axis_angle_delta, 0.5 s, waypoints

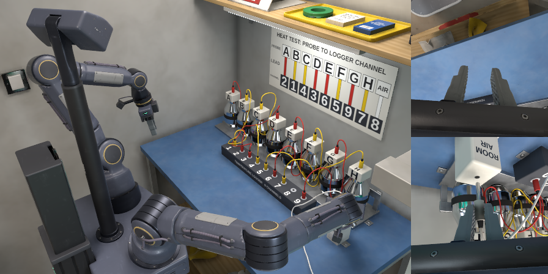R 631 -388 150, 62 43 -66, -57 82 0, 13. L 287 270 262, 16 -8 -98, 44 90 0, 32. Base. Camera -215 -931 1030, 44 72 -54, 83 -55 -5

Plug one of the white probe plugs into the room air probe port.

right position: 0.1 0.0 -0.5; gripper: 0.0
left position: 0.0 0.0 0.0; rotation: -0.72 -0.70 0.01 0.1
base: 0.0 0.0 0.0
